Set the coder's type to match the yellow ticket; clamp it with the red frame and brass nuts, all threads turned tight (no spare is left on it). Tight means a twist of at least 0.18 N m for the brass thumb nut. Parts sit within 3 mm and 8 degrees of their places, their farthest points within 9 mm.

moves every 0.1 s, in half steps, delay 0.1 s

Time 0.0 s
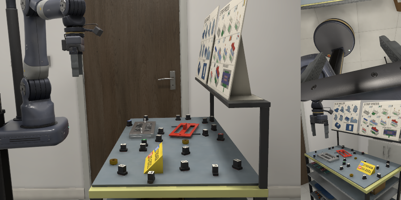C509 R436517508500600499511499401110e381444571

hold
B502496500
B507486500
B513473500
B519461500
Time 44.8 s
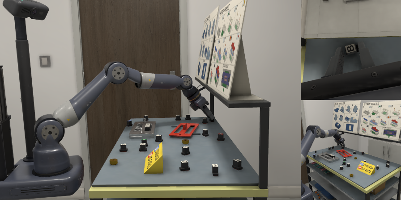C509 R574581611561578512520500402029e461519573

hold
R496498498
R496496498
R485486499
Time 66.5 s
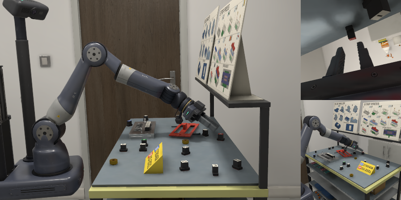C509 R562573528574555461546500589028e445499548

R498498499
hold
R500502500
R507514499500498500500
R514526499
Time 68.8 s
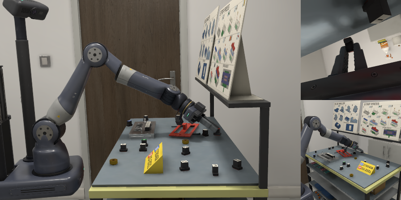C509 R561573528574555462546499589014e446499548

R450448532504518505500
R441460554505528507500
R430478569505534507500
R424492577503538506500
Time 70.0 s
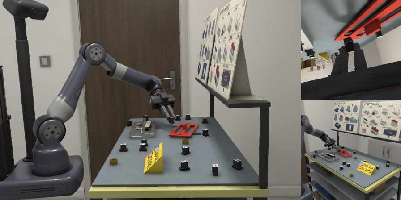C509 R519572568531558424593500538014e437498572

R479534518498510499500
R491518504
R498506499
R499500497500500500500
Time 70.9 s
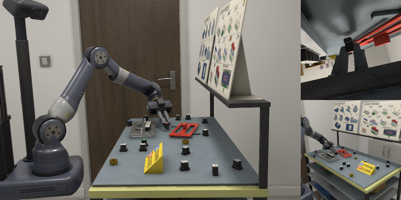C509 R516578572525558422595500531014e440502577

R497496501518500508500
R497496501518500508500
R497498501519500506500
R497500501
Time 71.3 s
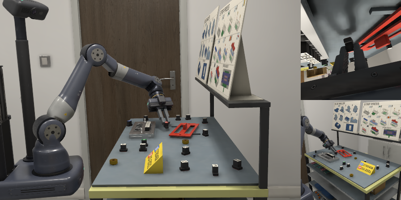C509 R515577573522570432595501531014e438499574

R496504498504500502500
R498506499
hold
hold
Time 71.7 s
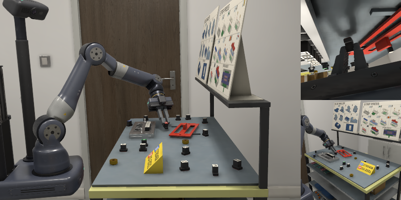C509 R515578573520574435595501531014e437498572

hold
R499498497501500498517
hold
hold
hold
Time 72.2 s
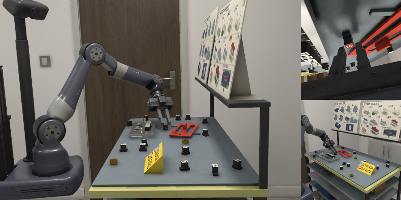C509 R515578573521574436595500531026e437498572

hold
hold
R498492499504506497500
R498478499511514492500
R499472497522524485500
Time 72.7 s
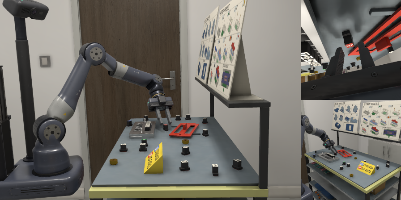C509 R515577573520574436596499529031e437498572

R499478497530536478500
R499486497536548476500
R499492497538554477500
R501496498537554479500
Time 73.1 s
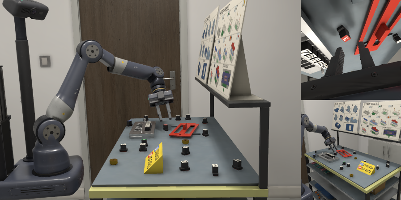C509 R515573573516584448598482502031e435495567

R501500498537556482500
R500502496535558485500
R500502496535560487500
R499504497534560491500
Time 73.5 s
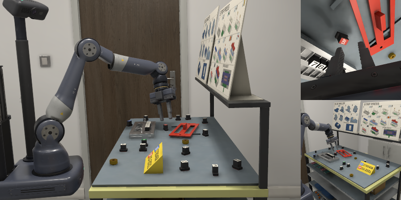C509 R515573572510594467586475456031e434494562

R499506497532560495500
R501508498530558498500
R501508498528554499500
R499508497524546502500
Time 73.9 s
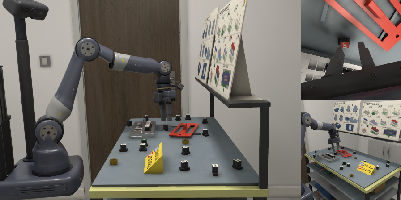C509 R516574572504599487556487418031e435493558

R498508499517534502500
R498506499510522503500
hold
hold
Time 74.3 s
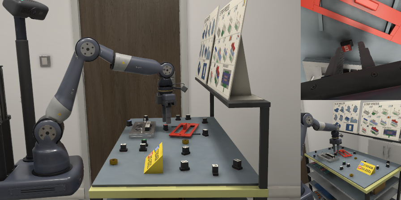C509 R516576572501600500532499405031e436494555

hold
R494498506
R492502511
R493514508
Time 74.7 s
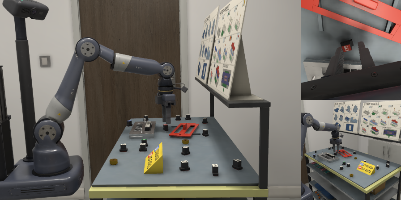C509 R515576573501600500531500405031e436494556

R496524503
R498526499
R498518499
R498510499
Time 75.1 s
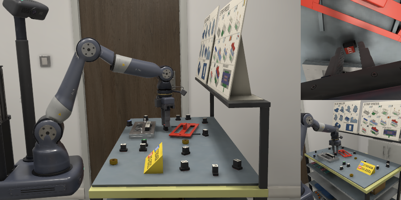C509 R515581574501600500531500405031e437494556

hold
hold
hold
R498484499
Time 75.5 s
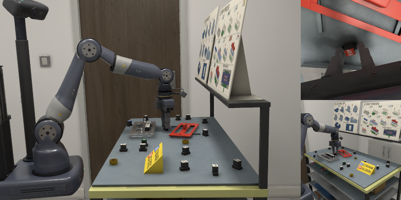C509 R515582574501600500531500405031e437494556

R498472499
R497472501
R499478502
R497486501
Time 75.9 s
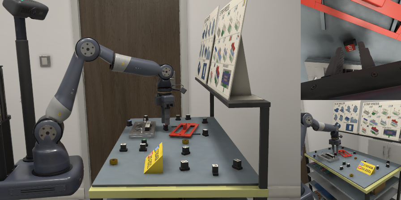C509 R515577574501600500531500405031e436494556

hold
hold
hold
R500514500
R500528500
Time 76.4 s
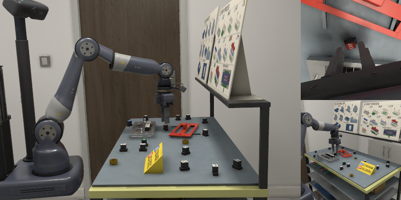C509 R514576574501600500531500405031e435493556

R500528500
R499518497
R498508499
R498502499
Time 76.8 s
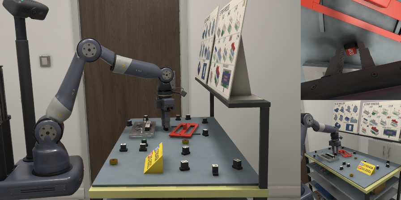C509 R515581574501600500531500405031e437494556

hold
hold
R498498499501502498479
hold
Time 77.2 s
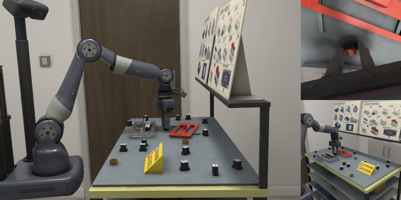C509 R515582574501600500531500405031e437494557

R498498499500500500500
hold
hold
hold
R496486500500506500500
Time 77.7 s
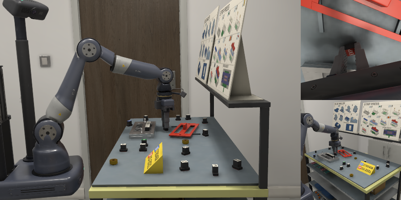C509 R515582574501600500531500405018e437494556

R492462502500516500500
R482446508500532500500
R471448511500550500500
R465460515502562501500
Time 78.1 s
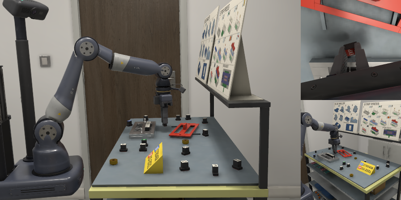C509 R513576575501600500519500402018e434493556

R464474516502566501500
R464484516500568500500
R461490517500570500500
R461496517502570501500
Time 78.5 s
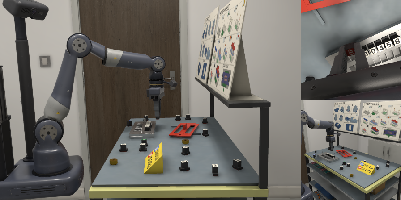C509 R505569579501600500470500405018e426489556

R461498517502572501500
R462498516500572500500
R461500517499572502500
R463500518502570501500
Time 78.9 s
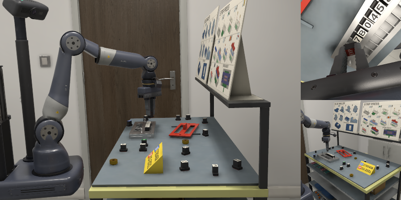C509 R497569583501600500426501433018e420487556

R464498516502570501500
R464498516500568500500
R465500515500564500500
R474506511500550500500
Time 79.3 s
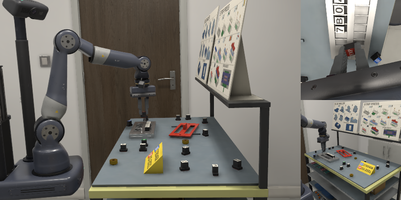C509 R489569587501600501402501479018e414485555

R483516506500532500500
R492516502500516500500
hold
hold
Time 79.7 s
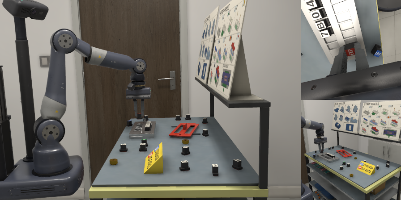C509 R485572589501600500400501505018e412485555

R498500499
hold
R500508500
R500526500
R500534500
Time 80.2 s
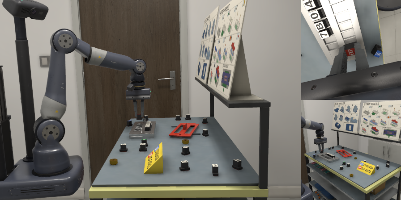C509 R485572589501600501400501506018e412485555

R499526497
R499516497
R499512497
R500508500
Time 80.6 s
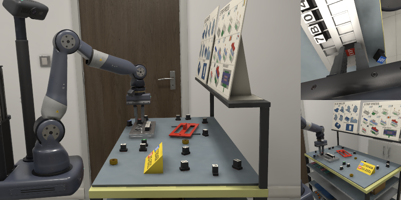C509 R485578589501600500400501506018e414486556

hold
hold
hold
R498500499499500502510
hold
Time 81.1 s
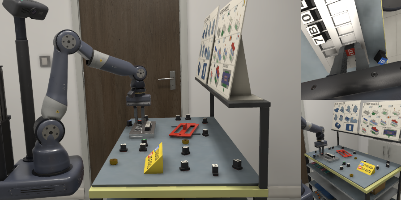C509 R485579589501600500400501506018e415486556

R501500498
hold
R503488499501498498500
R507468504501492498500
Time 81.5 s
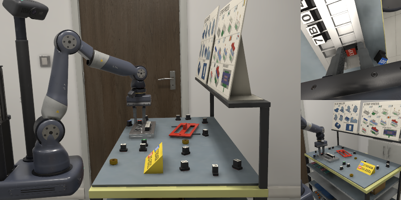C509 R485580589500600500400500506028e415486557

R526454514502476496500
R550454530501454494500
R569462540499438493500
R575470546500430491500
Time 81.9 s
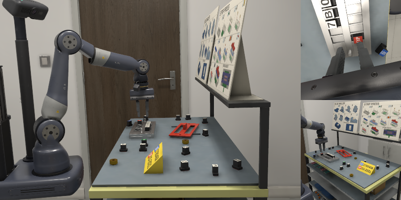C509 R489572591502600501400502493028e417486558

R577478547500428491500
R578482545499428490500
R580490546498430487500
R580494546496428486500
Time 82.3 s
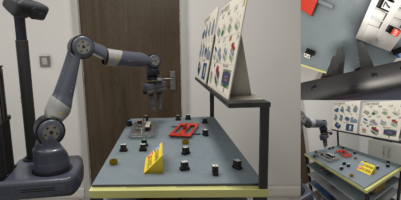C509 R508566603508600503422508439028e429492564

R580498546493428487500
R578504545493428487500
R578510545492428486500
R578514545492428486500
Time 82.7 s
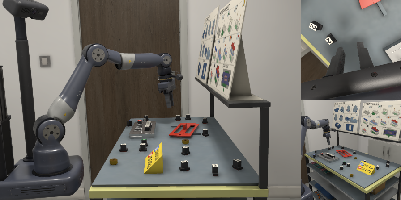C509 R525566613515599505465510407028e442501572

R573520545492432486500
R566526541492438486500
R553528532492450489500
R533530518495470493500
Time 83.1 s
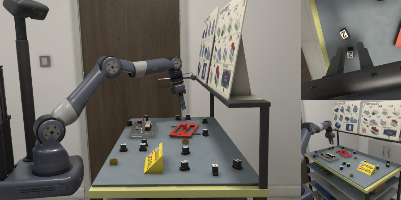C509 R541570623522597507516504401028e454515579

R517524507497486496500
hold
R499500497
R496498498501500498500
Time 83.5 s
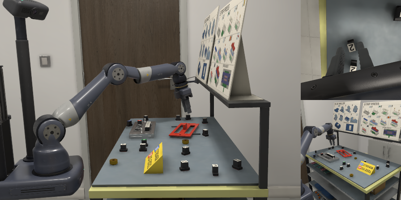C509 R546576626523597507530500405028e458521581

hold
hold
R499498497
R499506497
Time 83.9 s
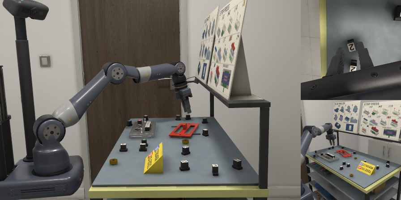C509 R546576626524597508530500405028e458520581

R499520497
R499528497
R499524497
R498514499
